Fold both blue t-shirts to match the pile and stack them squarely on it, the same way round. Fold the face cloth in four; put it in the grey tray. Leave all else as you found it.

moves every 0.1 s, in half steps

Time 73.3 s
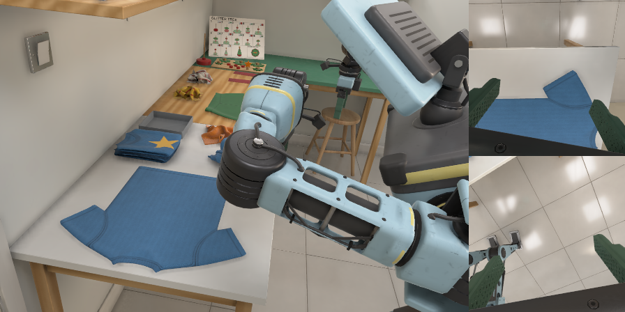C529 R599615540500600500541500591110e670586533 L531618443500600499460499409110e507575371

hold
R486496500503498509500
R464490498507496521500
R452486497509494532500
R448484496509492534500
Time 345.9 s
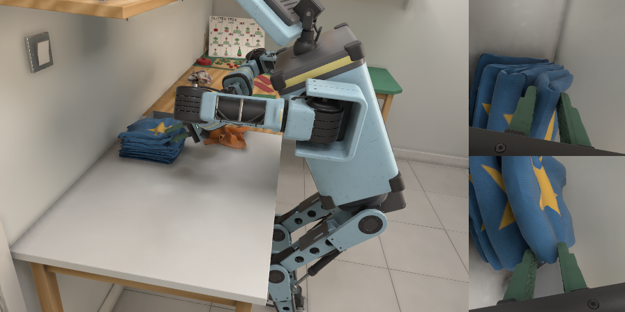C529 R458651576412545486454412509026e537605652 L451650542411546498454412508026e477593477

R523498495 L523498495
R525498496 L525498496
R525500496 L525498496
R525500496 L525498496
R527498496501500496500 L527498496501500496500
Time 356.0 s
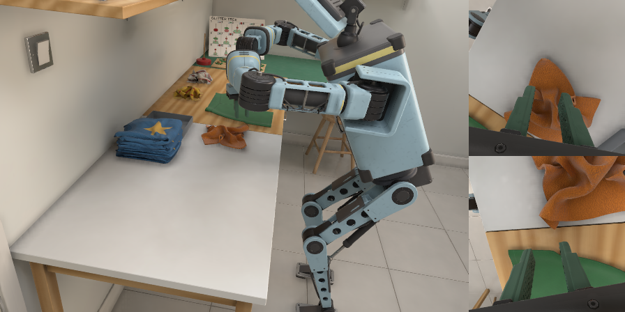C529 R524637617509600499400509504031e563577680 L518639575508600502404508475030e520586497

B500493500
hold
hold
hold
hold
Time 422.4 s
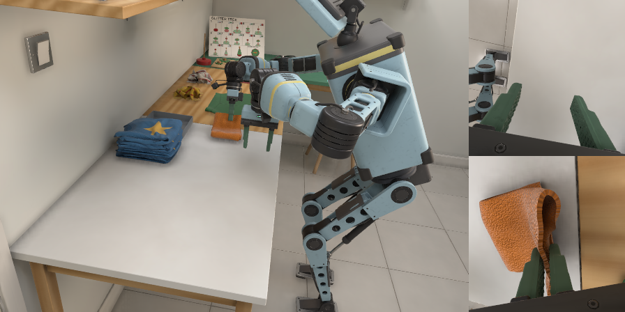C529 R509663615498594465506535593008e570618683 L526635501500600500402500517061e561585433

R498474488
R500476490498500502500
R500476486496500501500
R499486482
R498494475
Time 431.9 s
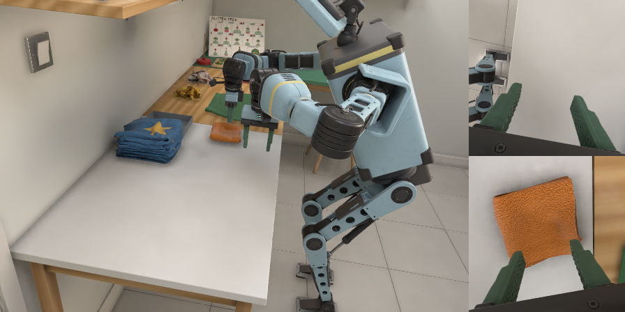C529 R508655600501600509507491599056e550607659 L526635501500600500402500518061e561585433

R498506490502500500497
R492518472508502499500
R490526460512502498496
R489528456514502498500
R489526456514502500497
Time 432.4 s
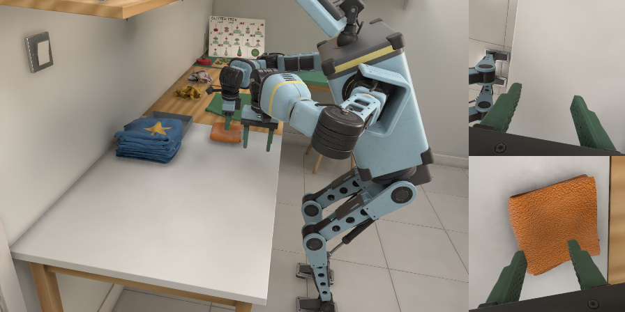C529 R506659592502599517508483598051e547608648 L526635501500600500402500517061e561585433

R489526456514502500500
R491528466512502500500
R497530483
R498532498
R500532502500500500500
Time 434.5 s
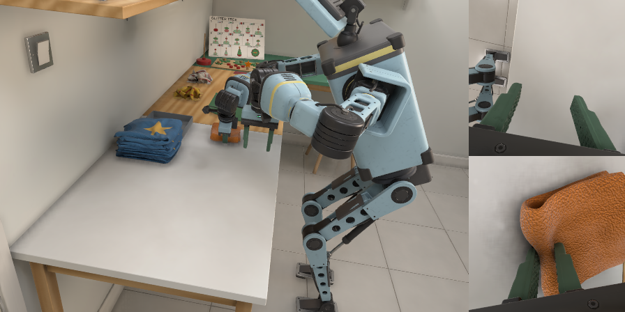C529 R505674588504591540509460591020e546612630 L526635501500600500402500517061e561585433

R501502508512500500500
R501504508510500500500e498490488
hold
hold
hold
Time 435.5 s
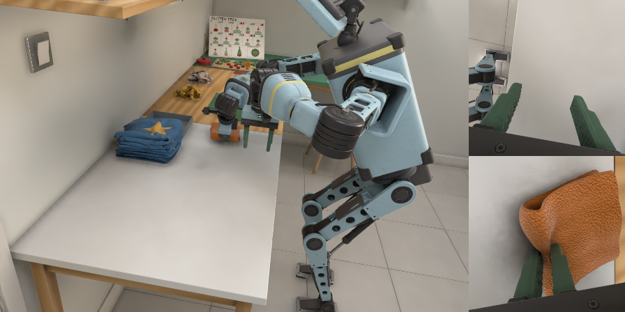C529 R505673590504588547509453588012e545610627 L526635501500600500402500518061e561585433

hold
R500498502502500500500
R502484502504500501500e494476497
R502470502506500499500e491458495
R500464502506500499500e491454493
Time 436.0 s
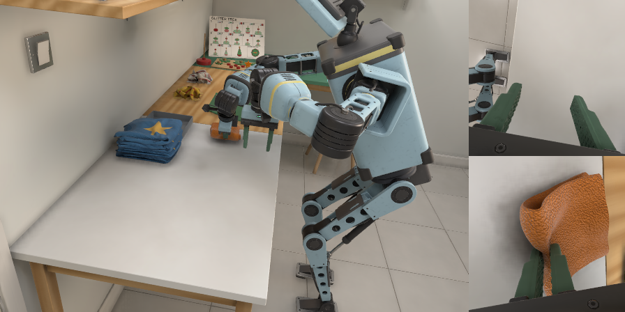C529 R505669590505587550508450586010e544605626 L526635501500600500402500517061e561585433

R500464500506500499500e495458493
R502462500506500499500e495456491
R502470500e497466495
R500486500502500498500e499484496
hold
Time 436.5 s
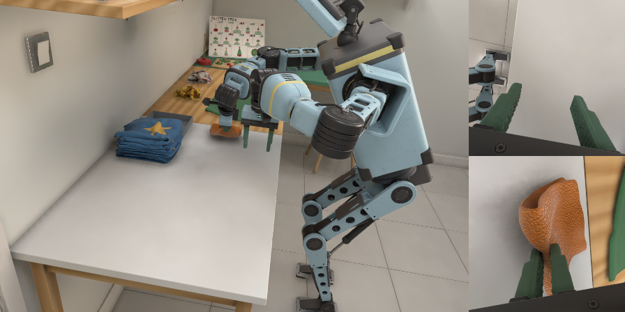C529 R505662590505585553508447584010e543596625 L526635501500600500402500517061e561585433

R500500500
hold
R500494502
R499476508502494500500e497476506
R496458512504490501500e498450510
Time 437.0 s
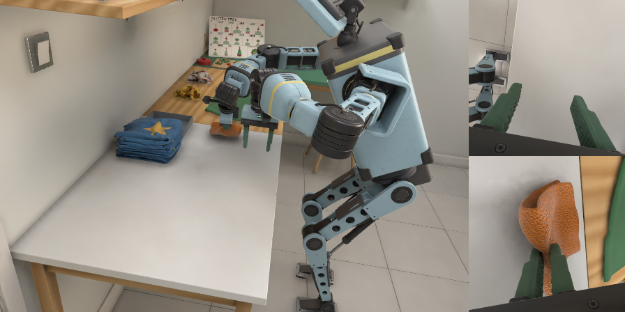C529 R505659591503584554506446584010e543594625 L526635501500600500402500518061e561585433

R496450514504488501500e498444510
R498450516502490498500e500452514
R498450516502490498500
R494452515504486499500
R483464516506476501500
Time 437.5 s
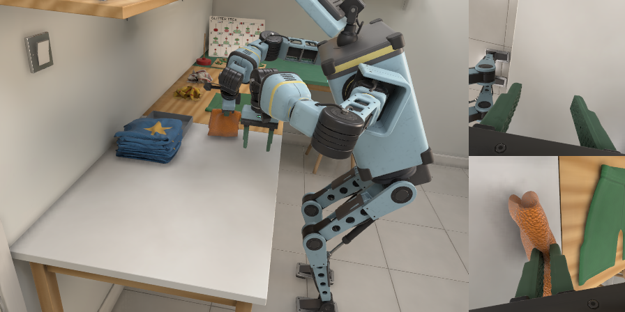C529 R503646595497583556495444583009e543582629 L526635501500600500402500517061e561585433

R473476518508470501500
R467482519508466503500
R467482519508464503500
R469482517508464503500
R467482517508464503500e505474519
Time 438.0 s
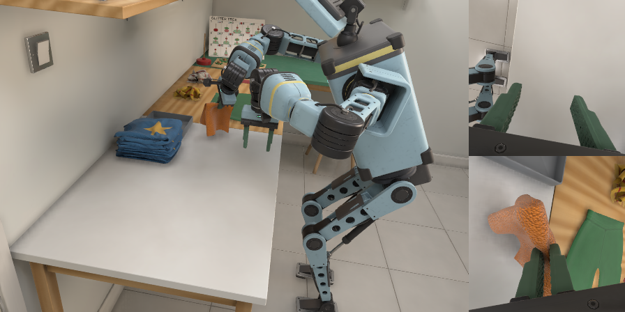C529 R494641600476578557472438573009e544577634 L526635501500600500402500517061e561585433

R467482517508464503500e507472521
R467482517506464503500
R469482516506464501500
R467480515508464503500
R462488512507466505500
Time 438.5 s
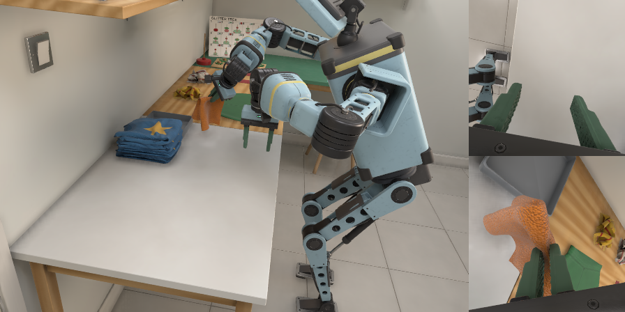C529 R485636605456574551452433556009e545571640 L526635501500600500402500517061e561585433

R456496509505468505500
R452498509503468507500
R452498509503468507500e505496521
R454498507505468507500e505494519
R454496507505468507500e507496523
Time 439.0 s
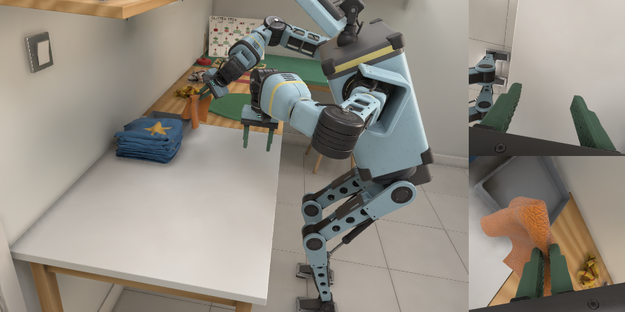C529 R473635607439569538442428537009e547570646 L526634501500600500402500517061e561585433

R455496505503468507500e506500525
R454500507503468507500e505504523
R454498507505466507500
R454496507505470507500
R450500509503478507500
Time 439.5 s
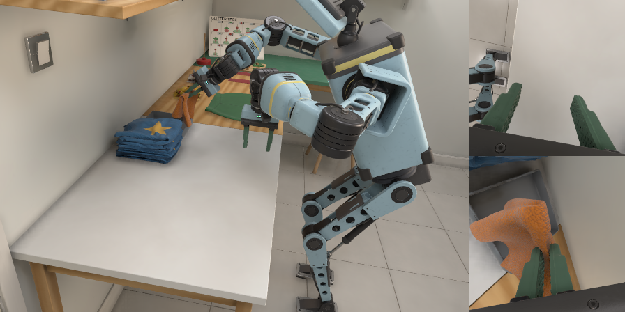C529 R462635609427565523438424519009e548571652 L526635501500600500402500517061e561585433

R446502510501486506500
R442504511501490506500
R442504509501490508500
R442504507501490508500e491518480
R450502507501492506500
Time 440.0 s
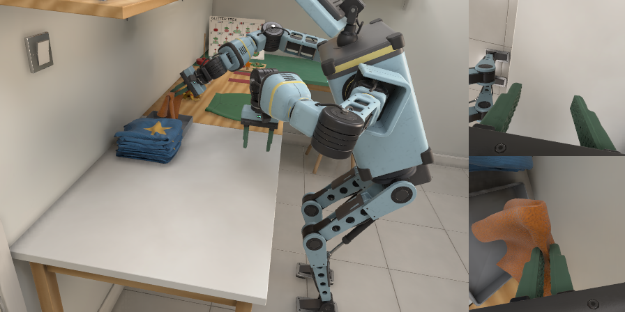C529 R445636611421560515441420511009e546577650 L526635501500600500402500518061e561585433

R471498506
R490498502
hold
hold
hold
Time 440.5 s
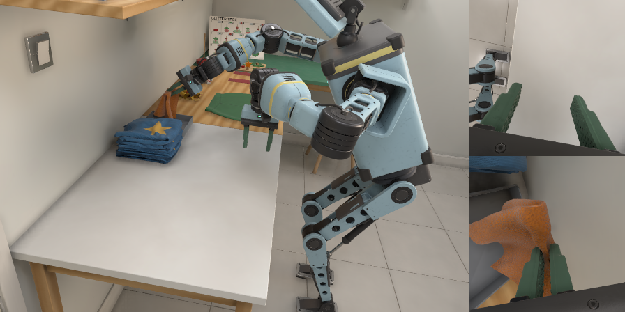C529 R443636612421559514442419511009e546578648 L526635501500600500402500518061e561585433

hold
hold
hold
hold
hold
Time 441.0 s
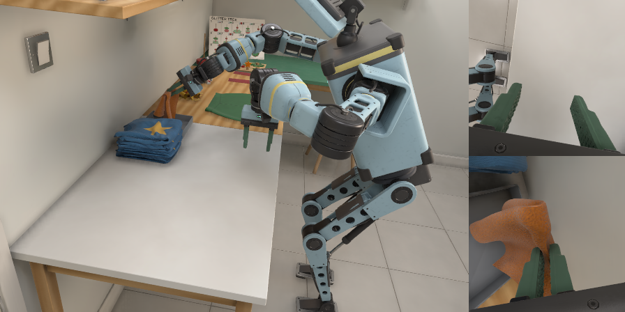C529 R443636612421559514442419511009e546578648 L526635501500600500402500517061e561585433

hold
hold
hold
hold
hold
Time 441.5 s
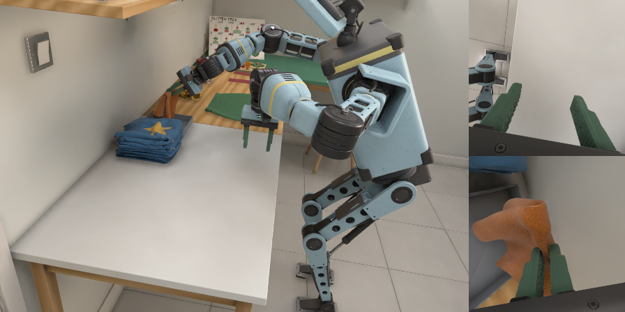C529 R443636612421559514442419511009e546578648 L526635501500600500402500517061e561585433

hold
hold
hold
hold
hold
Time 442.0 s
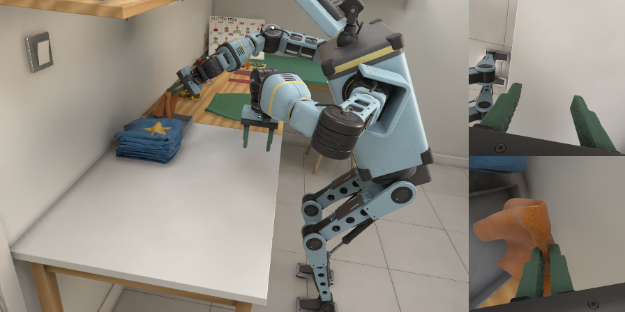C529 R443636612421559514442419511009e546578648 L526635501500600500402500517061e561585433

hold
hold
hold
hold
hold
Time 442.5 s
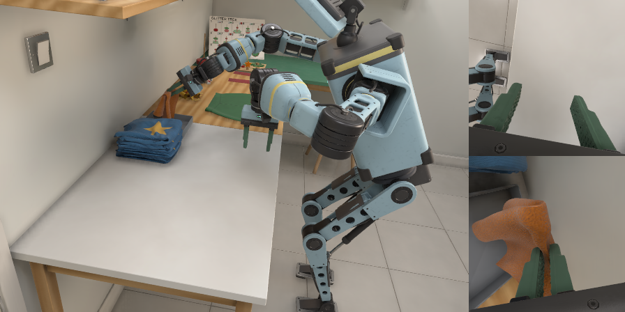C529 R443636612421559514442419511009e546578648 L526635501500600500402500517061e561585433

hold
hold
hold
hold
hold
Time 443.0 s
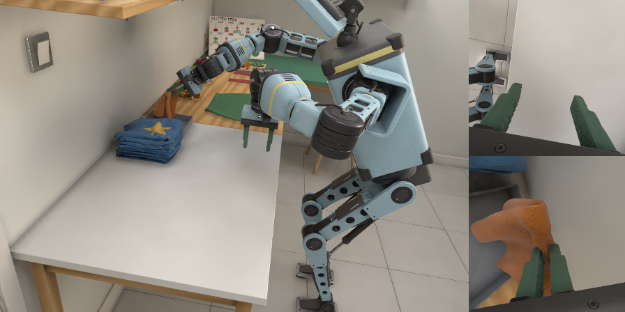C529 R443636612421559514442419511009e546578648 L526635501500600500402500517061e561585433

hold
hold
hold
hold
hold
hold
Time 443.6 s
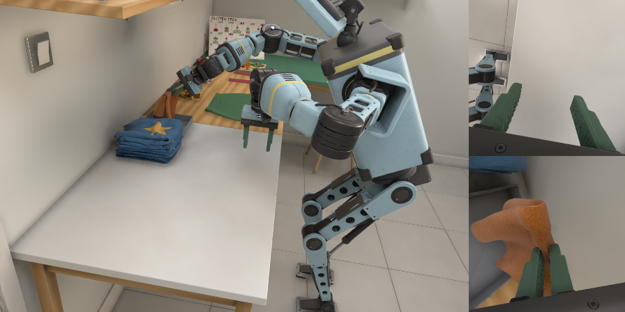C529 R443636612421559514442419511009e546578648 L526635501500600500402500517061e561585433

hold
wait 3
R478504501502498502500
R455506503
R443510503
R443508503500500502500
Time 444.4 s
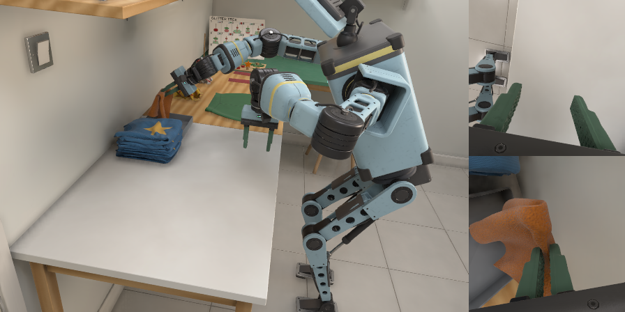C529 R435637613420559514442419510009e544583642 L526635501500600500402500517061e561585433

R449506502
R453504503
R467510501
R486520500
R498524500502500502500
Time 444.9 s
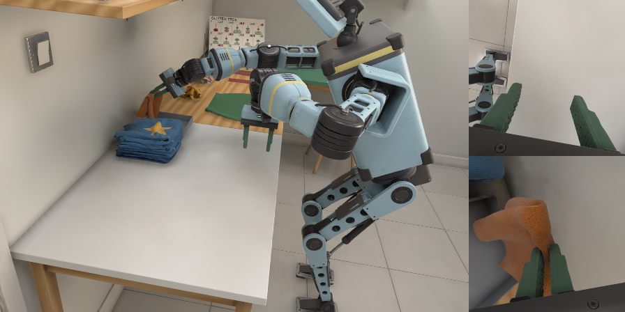C529 R426640613420558514443419510009e543594627 L526635501500600500402500518061e561585433

R502526500
R508524499
R518524499500500498500
R526522500499500496500e500482536
R528520500499500496500e501478533
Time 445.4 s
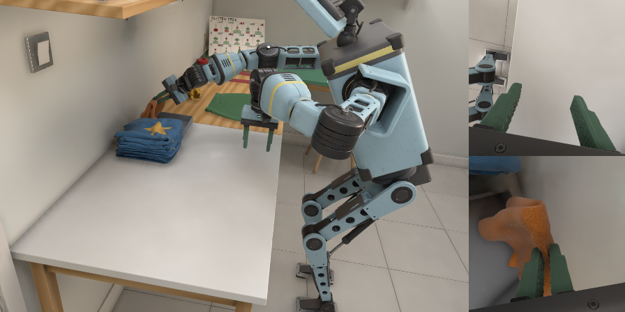C529 R429647613420559514442419510009e543594632 L526635501500600500402500517061e561585433

R529520498499500494500e502484529
R533526495499500492500
R535524497499500494500
R535522497499498494500
R525518498501498494500
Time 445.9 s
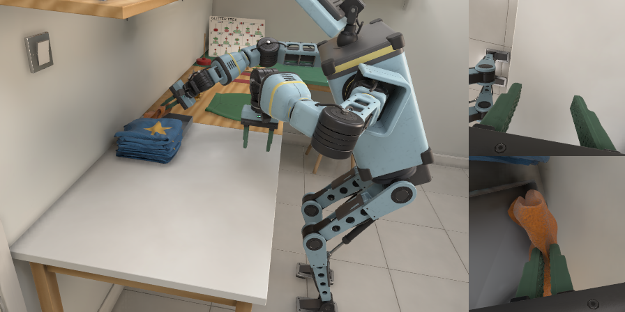C529 R438653612423563513438422511009e543591640 L526635501500600500402500517061e561585433

R512508498501500496500
hold
hold
hold
hold
hold
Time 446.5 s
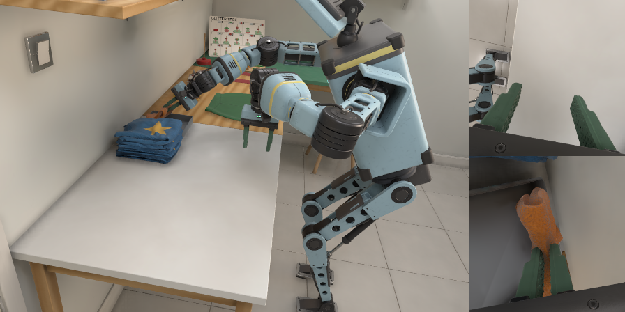C529 R439654612424564514437423511009e543591641 L526635501500600500402500517061e561585433

R512510500499500494500
R525518498498500490500
R529520498498498488500
R529520498498498488500
R524524500498500486500
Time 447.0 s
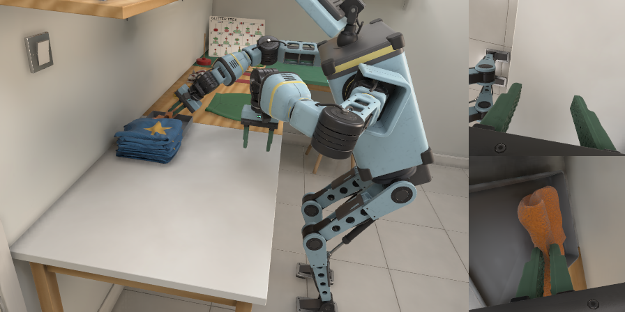C529 R445658612431571512430430512009e544590644 L526635501500600500402500518061e561585433

R521526497498500484500
R519528495497500483500
R519526495497500483500
R512524498498500484500
R509524497498500486500e498510484
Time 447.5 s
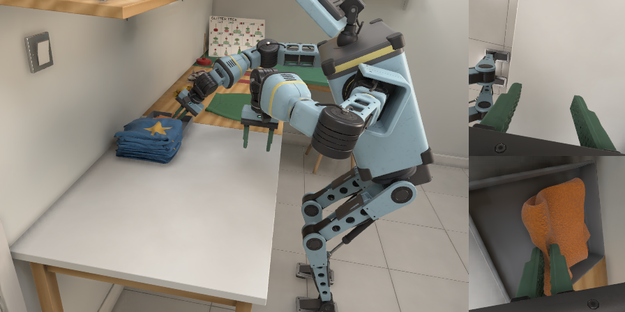C529 R450665611442581511421441514009e544593643 L526635501500600500402500517061e561585433

R509524497496500485500
R506522499498500488500
R504514499499500492500
hold
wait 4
R500500502
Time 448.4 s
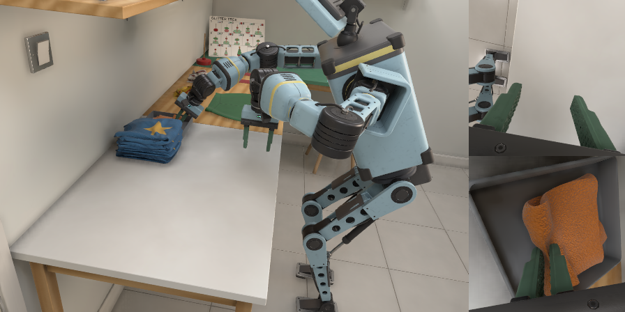C529 R451669610448585510417447515009e544596640 L526635501500600500402500517061e561585433

hold
hold
hold
R494496501500500500537
R490494502
R492494501
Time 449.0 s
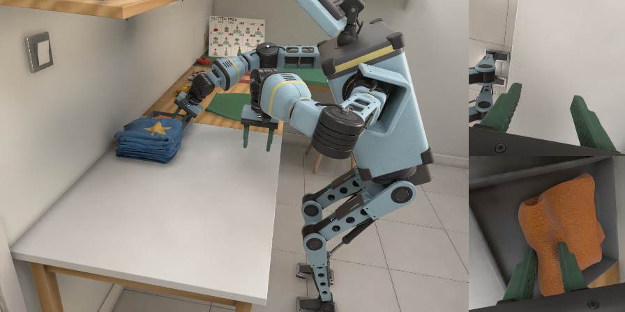C529 R450668611448585510417447515034e544596639 L526635501500600500402500517061e561585433

hold
hold
R502498500
R506488499
R512478500
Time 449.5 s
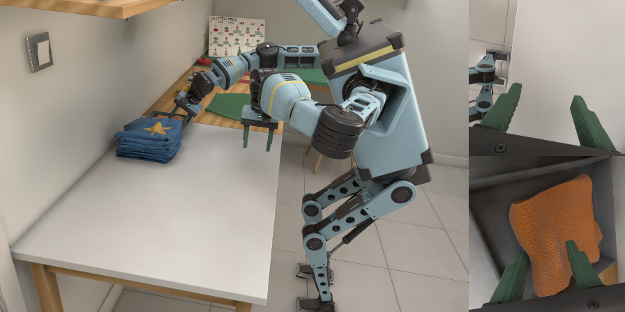C529 R450667611448585510417447515046e544595640 L526635501500600500402500517061e561585433

R516474498
R519474497
R517474497
R516472498
R516472498e502472514
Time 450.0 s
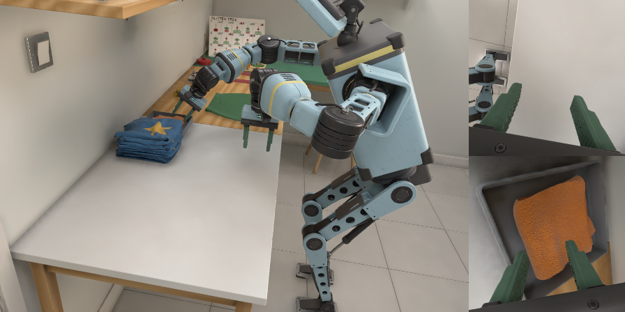C529 R454660610448585510417447515046e544589646 L526635501500600500402500517061e561585433

R519468497500500498503e506466515
R525452494e507460519
R531434495499500496500e512448526
R535422495499500496500
R533430495499500494500
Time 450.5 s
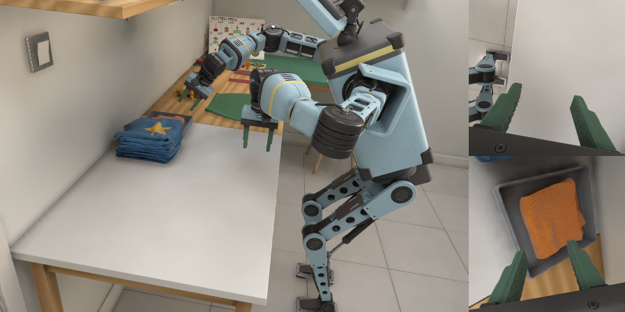C529 R461645609449586509416449515049e547577652 L526635501500600500402500517061e561585433

R521456495
hold
R500500500
hold
R504498503500500502516
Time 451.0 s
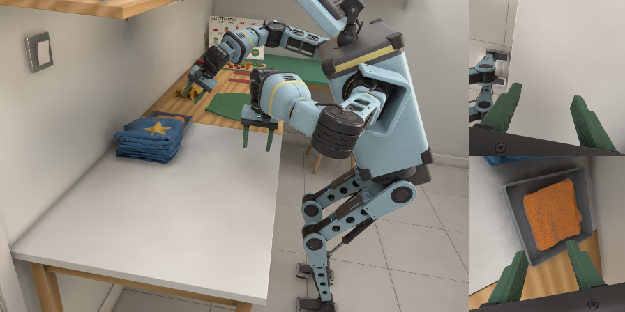C529 R464640609451587509415450515049e548573653 L526635501500600500402500517061e561585433

R523488522501500504500
R546478545501502506528
R556472557501502508500
R558470557502502510517e546462570
R556472555503502509500
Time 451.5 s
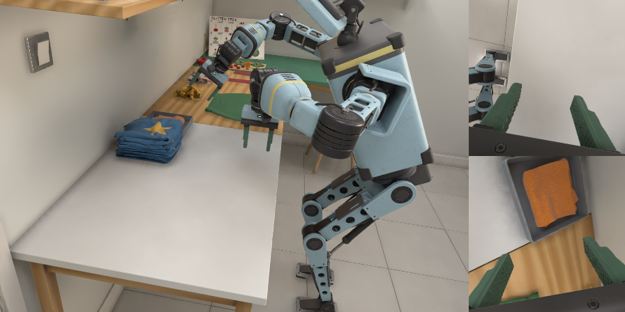C529 R475634619445583510418444516094e556566668 L526635501500600500402500518061e561585433

R556472555503502509516
R556472557503504509500
R553474553501504508500
R534484531
hold
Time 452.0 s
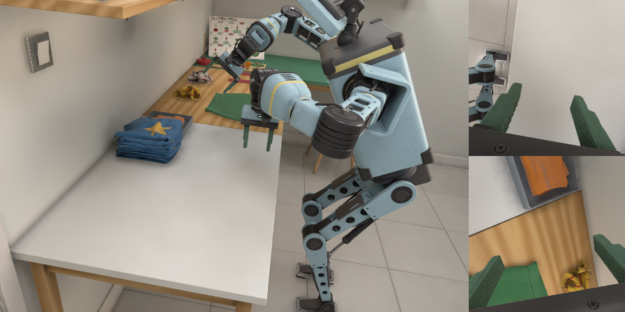C529 R489627632440579513423438517110e569563683 L526634501500600500402500518061e561585433

hold
hold
hold
hold
hold
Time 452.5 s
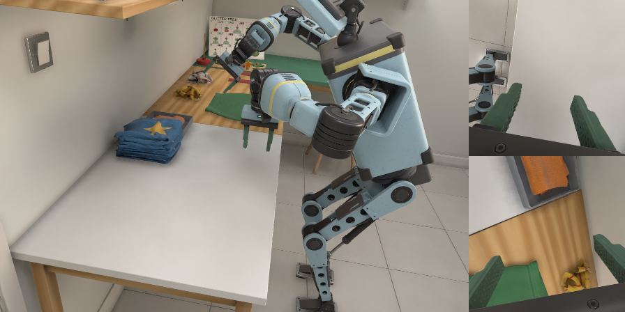C529 R488627632440579513423439517110e569562683 L526635501500600500402500517061e561585433

R500500500
hold
hold
hold
hold
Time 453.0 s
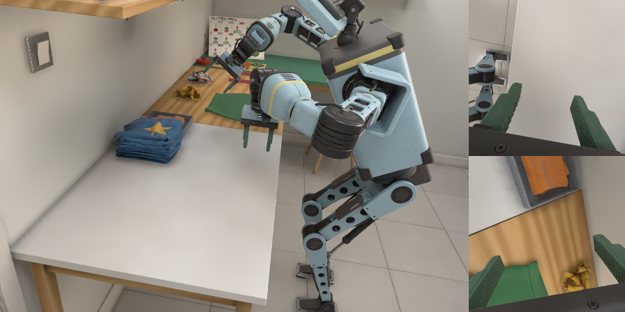C529 R488627632440579513423439517110e569562683 L526635501500600500402500518061e561585433

done
